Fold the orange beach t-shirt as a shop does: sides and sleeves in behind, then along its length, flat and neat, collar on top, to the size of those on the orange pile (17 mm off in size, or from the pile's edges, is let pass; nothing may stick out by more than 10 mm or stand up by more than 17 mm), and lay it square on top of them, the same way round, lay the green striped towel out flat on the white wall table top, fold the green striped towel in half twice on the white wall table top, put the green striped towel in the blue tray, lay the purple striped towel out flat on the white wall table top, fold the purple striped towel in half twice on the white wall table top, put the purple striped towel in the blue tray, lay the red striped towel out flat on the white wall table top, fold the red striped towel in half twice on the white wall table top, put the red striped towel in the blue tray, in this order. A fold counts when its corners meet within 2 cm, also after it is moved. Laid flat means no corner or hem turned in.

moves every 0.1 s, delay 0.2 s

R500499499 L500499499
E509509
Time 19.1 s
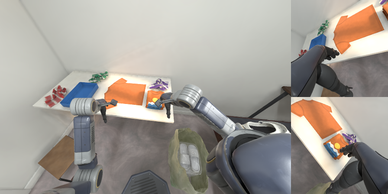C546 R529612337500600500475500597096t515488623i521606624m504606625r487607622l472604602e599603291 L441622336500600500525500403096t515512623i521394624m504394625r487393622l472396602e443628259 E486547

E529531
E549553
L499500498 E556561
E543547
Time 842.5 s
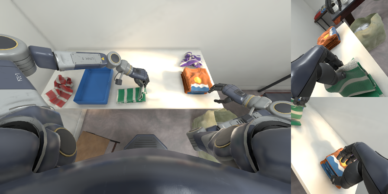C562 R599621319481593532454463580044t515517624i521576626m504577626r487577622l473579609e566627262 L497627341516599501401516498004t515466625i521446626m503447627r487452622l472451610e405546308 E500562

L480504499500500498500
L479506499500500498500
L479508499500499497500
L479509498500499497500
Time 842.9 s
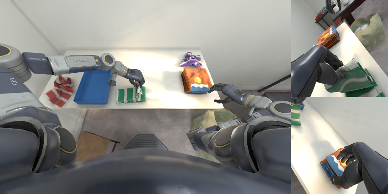C562 R599621319481593532454463580044t515517624i521576626m504577626r487577622l473579609e566627263 L490629341518598501402518498004t515466625i521446626m503447627r487452622l472451610e399549304 E500562

L479510499500500497500
L480511499500500497500
L481513499500500497500
L481513498500500497500
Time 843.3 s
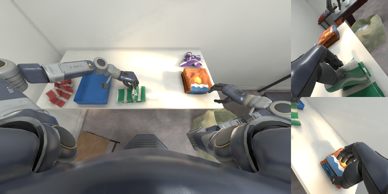C562 R599621319481593532454463580044t515517624i521576626m504577626r487577622l473579609e566627263 L481633341523597501403523498004t515466625i521446627m503447627r487452622l472451610e393556298 E500562

L481513499500499497500
L482514499500499497500
L483515499500500497500
L483515499500500497500
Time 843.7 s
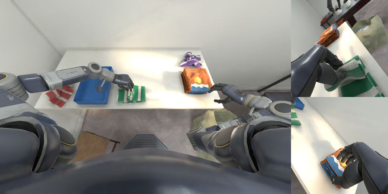C562 R599621319481593532454463580044t515517624i521576626m504577626r487577622l473579609e566627263 L473639341528596501404528497004t515466625i521446627m503447627r487452622l472451610e388563291 E500562

L484515499500500498500
L484516498500500498500
L484516499500500497500
L484516499500500497500
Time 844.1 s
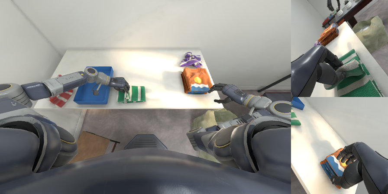C562 R599621319481593532454463580044t515517624i521576626m504577626r487577622l473579609e567627263 L466646341532595501405532497004t515466625i521446627m503447627r487452622l472451610e387571287 E500562

L486515499500499498500
L488513499500499498500
L491510499
L494507500501500499500
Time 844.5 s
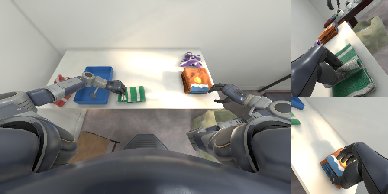C562 R599621319481593532454463580044t515517624i521576626m504577626r487577622l473579609e567627263 L460653341536593501407536496004t515466625i521446627m503447627r487452622l472451610e387577283 E500562

L497504499
L499501499
hold
hold
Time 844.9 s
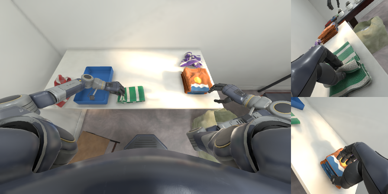C562 R599621319481593532454463580044t515517624i521576626m504577626r487577622l473579609e566627263 L457656341537593502407537496004t515466625i521446627m503447627r487452622l472451610e387580282 E500562

hold
hold
L501499500
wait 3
Lt502483494i499510496m501505497r500499500l500498500
Lt501496498i500497500m501493499r500492500l498490501
L499499499t500512499i500482500m501483499r498473502l498476501
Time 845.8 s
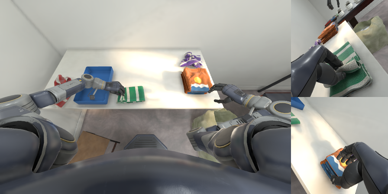C562 R599621319481593532454463580044t515517624i521576626m504577626r487577622l473579609e567627263 L458656341537593502407537496004t515466625i521446627m503447627r487452622l472451610e387580282 E500562

Lt500518499i499480499m500479499r499475500l500477500
Lt500518500i499483499m500483499r501483499
Lt500509500i500491499m500491499r502493498l502492499
Li500497499m500497500l501494499
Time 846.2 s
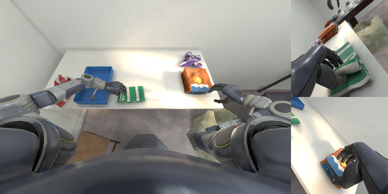C562 R599621319481593532454463580044t515517624i521576626m504577626r487577622l473579609e567627263 L457656341537593502407537496036t515478624i521428626m504428626r486427623l471427610e387580282 E500562

Ll501496499
hold
hold
hold
hold
